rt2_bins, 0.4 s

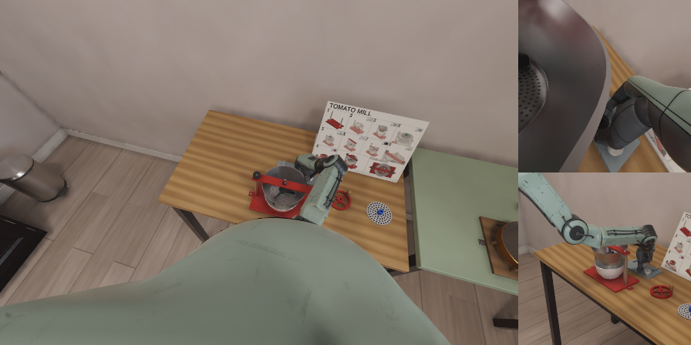R 670 -56 27, -6 9 -99, 83 56 0, 17, tips 19 31 149, 20 81 150, 8 52 90, -14 49 80. Camera 96 15 941, 51 11 -85, 22 -98 0

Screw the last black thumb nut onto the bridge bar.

0 128 128 132 128 128 128 255 128 131 127 128 125 127 128 128 127 128 128 127
